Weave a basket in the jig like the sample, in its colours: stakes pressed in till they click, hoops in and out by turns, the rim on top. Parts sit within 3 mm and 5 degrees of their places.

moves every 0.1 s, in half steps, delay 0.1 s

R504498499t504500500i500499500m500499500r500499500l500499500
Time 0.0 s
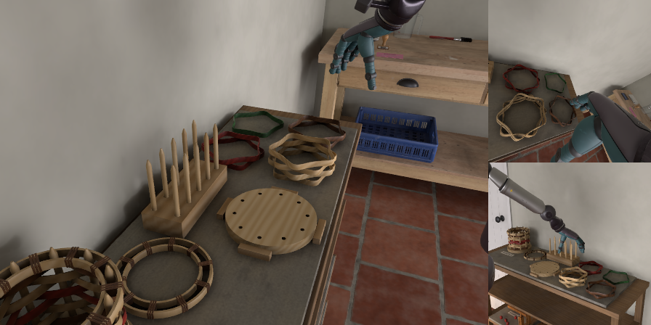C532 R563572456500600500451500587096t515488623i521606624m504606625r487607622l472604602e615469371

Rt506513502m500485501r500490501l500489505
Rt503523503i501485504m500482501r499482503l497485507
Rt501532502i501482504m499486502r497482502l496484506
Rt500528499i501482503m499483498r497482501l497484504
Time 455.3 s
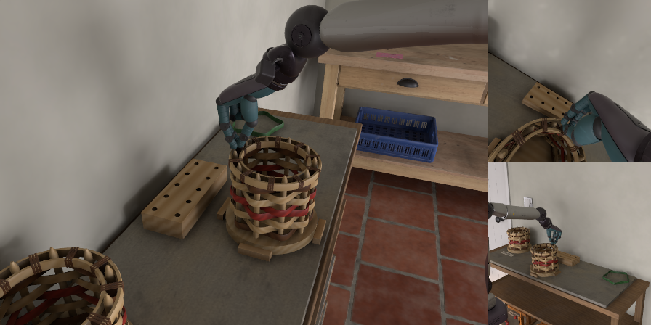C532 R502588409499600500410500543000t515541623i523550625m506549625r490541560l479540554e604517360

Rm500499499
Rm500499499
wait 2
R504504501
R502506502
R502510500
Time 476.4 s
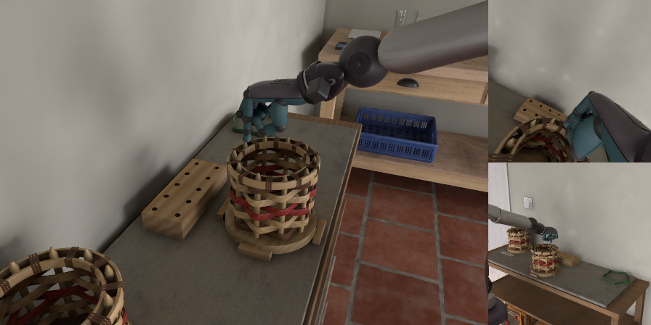C532 R507584408466594507416466543000t521544580i517548625m506544575r490540566l478539560e624511363

hold
Ri500499500
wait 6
Ri502507502r500496502
Ri502508502r499500508
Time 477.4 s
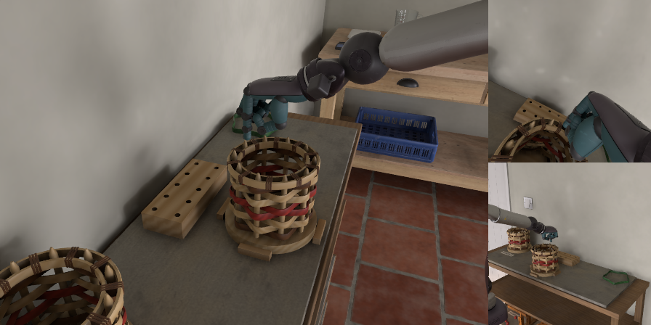C532 R507583408466594507416466543000t521544580i517548624m506544575r490540566l478539560e624511363

Ri502508502r499502509
Ri503506501r500503510
Ri502502500r500502508
Ri501500499r500500506
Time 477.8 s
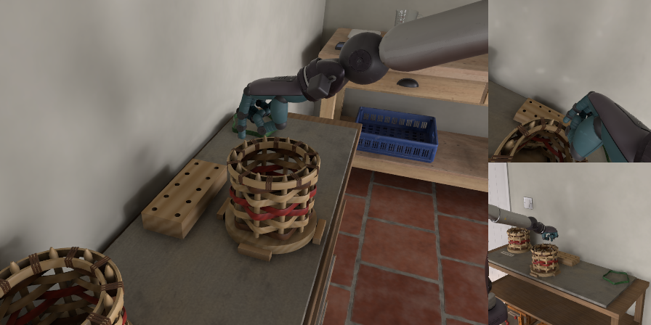C532 R507583408466594507416466543000t521544580i521557627m506544575r490541577l478539560e624511363

Ri500498499r500500506
Rr500499505
Rr500499505
Rr500499505
Rr500500505
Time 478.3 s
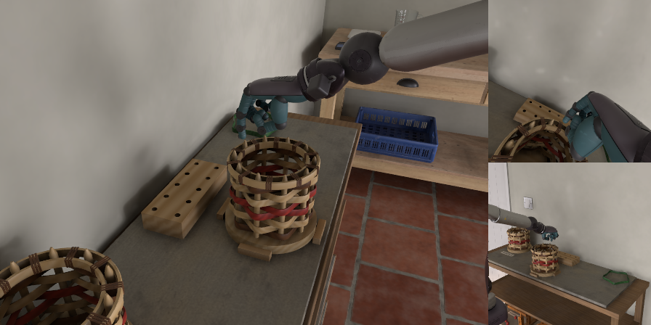C532 R507583408466594507416466543000t521544580i521556626m506544575r490540586l478539560e624511363

Rr500500505
Rr500500505
Rr500500505
R504500501500504500500r500501505
R506500503500512500500r500501505
R509500505500522500500r500501505
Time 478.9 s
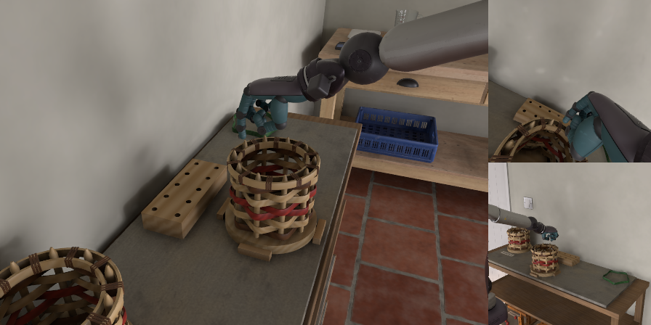C532 R507583408466594507416466543000t521544580i521556626m506544575r490540596l478539560e624511362

R511498507500530500500r500501505
R511498507500534500500r500501505
R511496509500536500500r499502505
R511496509500536500500r499502505
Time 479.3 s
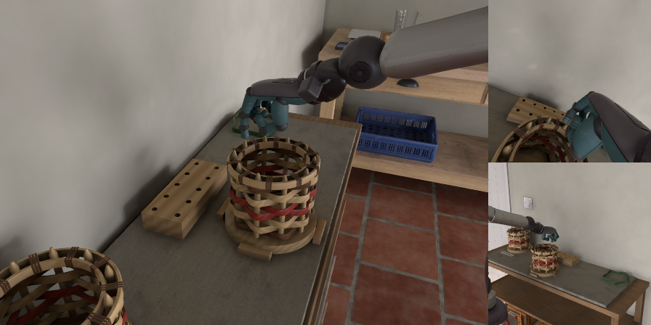C532 R508584409468594512424467556000t521544580i521556626m506544575r490541603l478539560e621513352

R511496511500536500500r499502505
R513498508500536500500r500502505
R513500508500536500500r500503505
R511502509502536500500r500503505
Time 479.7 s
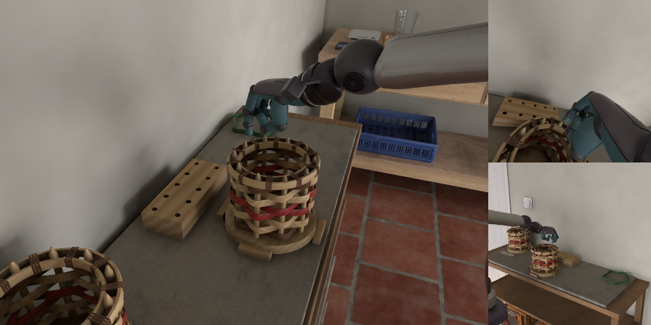C532 R510584410471594518437467571000t521544580i521556626m506544575r488544610l478539560e614519336

R511502511502536500500r500503504
R511504511500536500500r500504504
R511504509500536500500r500504504
R511506509500536498500r499504504
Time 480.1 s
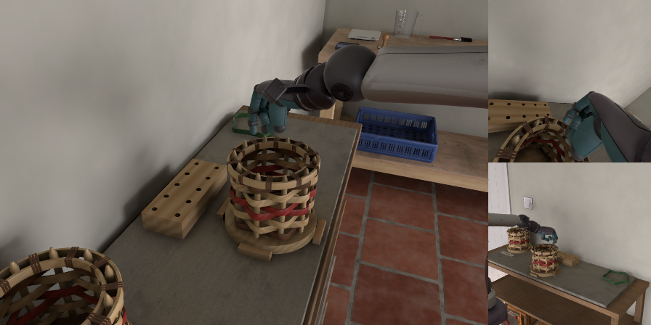C532 R512584412476594524454467582000t521544580i521556626m506544575r489548616l478539560e607529323

R511508509500532498500
R509506509500526498500
R507504507500520500500
R506502503500512500500
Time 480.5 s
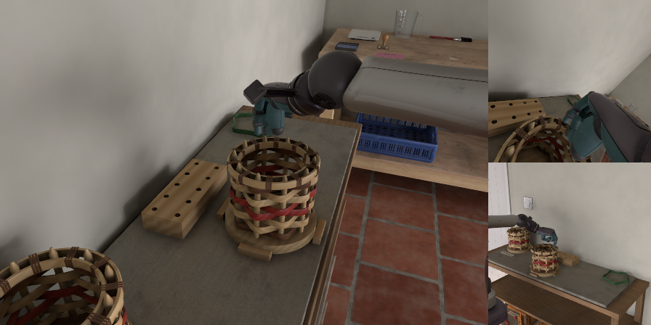C532 R514585413481594528470467590000t521544580i521556626m506544575r488552619l478539560e600538316

hold
hold
R502498502
hold
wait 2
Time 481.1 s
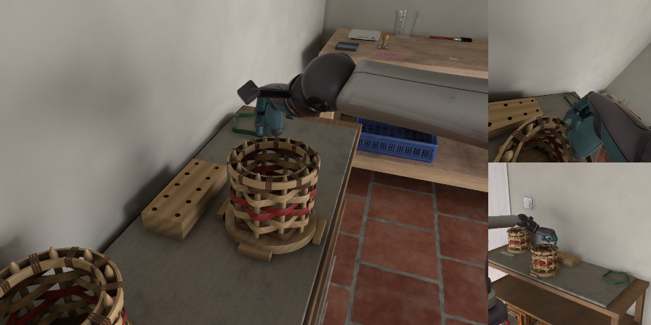C532 R514586414483594529475467591000t521544580i521556626m506544575r488552619l478539560e598540315

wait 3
R502500502
R502504502498500502500
R502508502499498504500
R503508504499498504500
R502508502499498504500
R504510501499498504500
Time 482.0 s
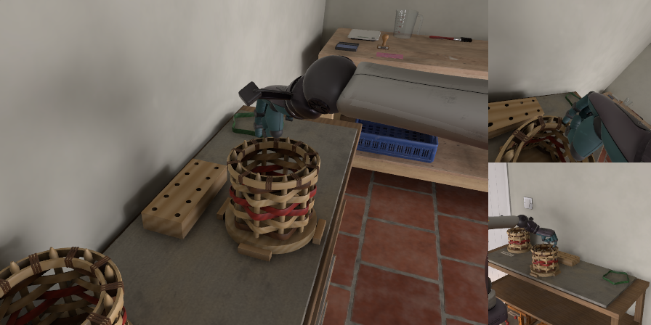C532 R514587414481594528475467591000t521544580i521556626m506544575r488552619l478539560e598540315

R504510501499498504500
R502508502
R502506502
R502506502
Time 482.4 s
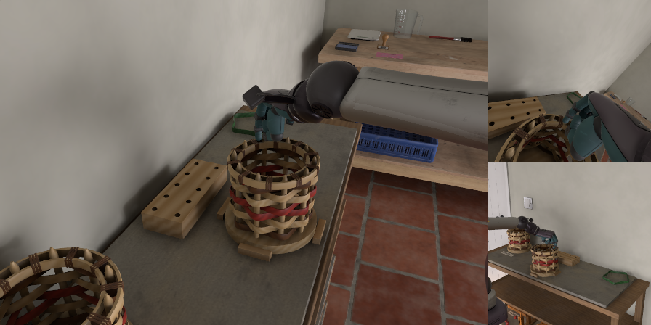C532 R514589414479594527475468591000t521544580i521556626m506544575r488552619l478539560e599540315

R502506502
R502506502
R502506502
R504508501r501501501
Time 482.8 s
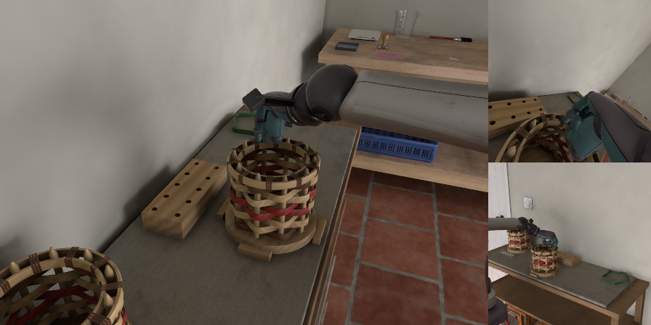C532 R514590414479594528475468591000t521544580i521556626m506544575r488552619l478539560e598540315

R504510499r501501502
R502512500r501501503
R502500502500500500500r500501503
Rr499502503
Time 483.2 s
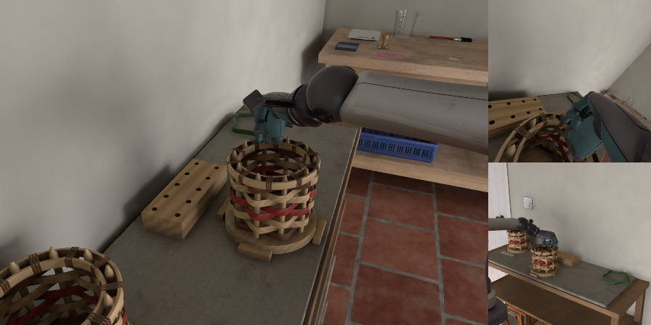C532 R514590414479594528474467591000t521544580i521556626m506544575r489552620l478539560e598540315

Rr498503502
Rr497504501
R502502502r497505500
Rr498505499
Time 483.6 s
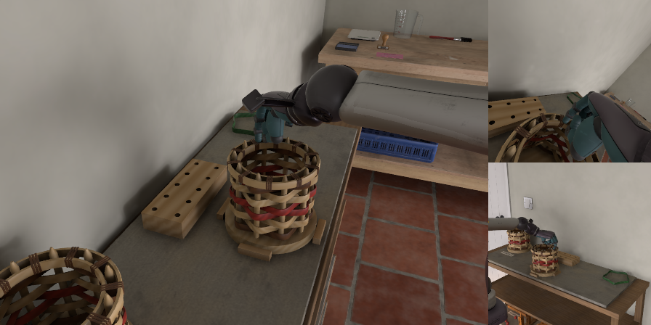C532 R514589414479594528474467591000t521544580i521556626m506544575r487553621l478539560e598540315

Rr500503499
Rr503501499
R502500502498500500500r503497500
R502502500
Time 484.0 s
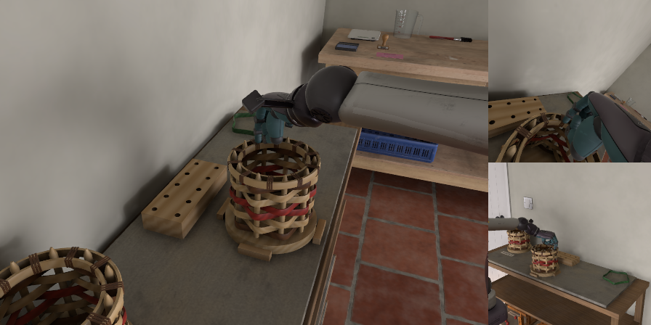C532 R514590414479594528474467591000t521544580i521556626m506544575r488556619l478539560e598540315

R502504502r500497501
R502508500500500498500r499495500
R502510500r499494500
R504514499500500498500r500493499
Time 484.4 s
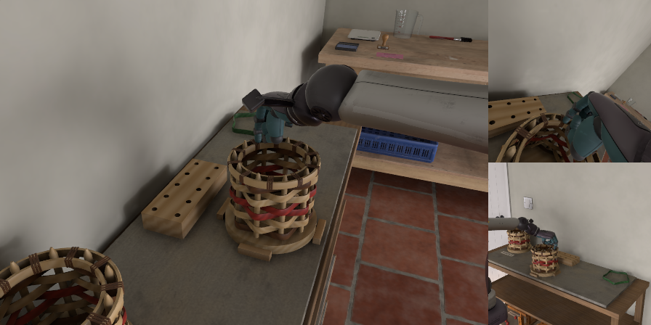C532 R514590414480594528474467591000t521544580i521555626m506544575r487554621l478539560e598540315

R504516499500500498500r501492498
R504520499r501491497
Rr502491496
Rr502491495
